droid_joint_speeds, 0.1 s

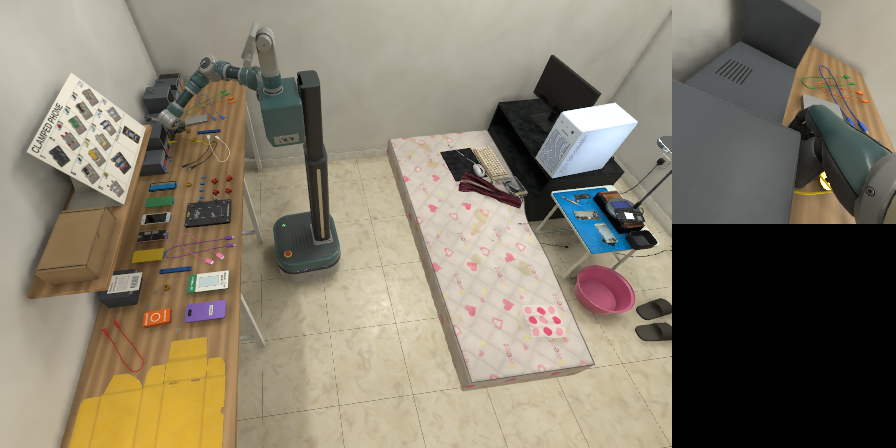R joints 87 43 -120 74 -119 79 -33, 612 -383 28, 22 -3 -97, -16 -99 0, 8, tips 17 31 106, 18 64 108, 7 43 74, -10 39 65, -21 39 59. Torso joints 701. Base. Camera 63 1322 1305, -11 -59 -80, -98 20 -1

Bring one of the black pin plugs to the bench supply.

[0.22, 0.20, 0.01, 0.43, -0.01, 0.23, 0.07, 0.91, 0.000, 0.000, 0.000, 0.000, 0.000, 0.000, 0.000, 0.000, 0.000, 0.000, 0.000, 0.000, 0.000, 0.000, 0.000, 0.000, 0.000, 0.000, 0.00]
